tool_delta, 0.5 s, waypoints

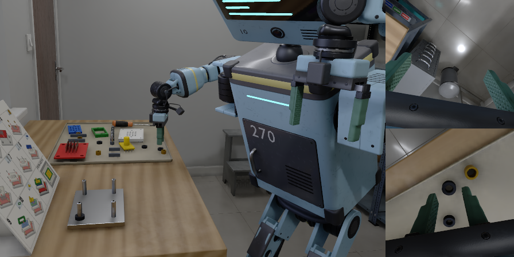R -113 444 1421, 1 100 0, -7 0 -100, 37. L 241 154 623, 0 100 0, 60 0 -80, 110. Base. Camera 491, 1 26 96, 100 -5 0

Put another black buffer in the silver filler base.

R500498529500500498500 L500500500500500500500 B500500500
